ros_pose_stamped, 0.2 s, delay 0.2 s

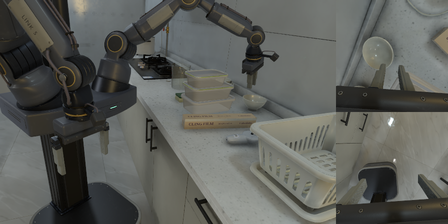R 398 -200 909, 0 0 -100, 0 -100 0, 110. L 508 598 981, 1 28 -96, -7 -96 -28, 26. Base. Camera 867 -455 1264, -57 72 -39, 76 64 6
right_pose: {position: {x: 0.3976, y: -0.1996, z: 0.9093}, orientation: {x: 1.000, y: 0.000, z: -0.001, w: 0.000}}
right_gripper: {position: 0.1100}
left_pose: {position: {x: 0.5080, y: 0.5980, z: 0.9809}, orientation: {x: -0.990, y: 0.035, z: -0.002, w: 0.139}}
left_gripper: {position: 0.0264}
base: {forward: 0.0000, left: 0.0000, turn_left: 0.000}

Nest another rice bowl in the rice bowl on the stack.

right_pose: {position: {x: 0.3980, y: -0.1993, z: 0.9092}, orientation: {x: 1.000, y: 0.000, z: -0.002, w: 0.000}}
left_pose: {position: {x: 0.5078, y: 0.6028, z: 0.9576}, orientation: {x: -0.990, y: 0.031, z: -0.007, w: 0.140}}
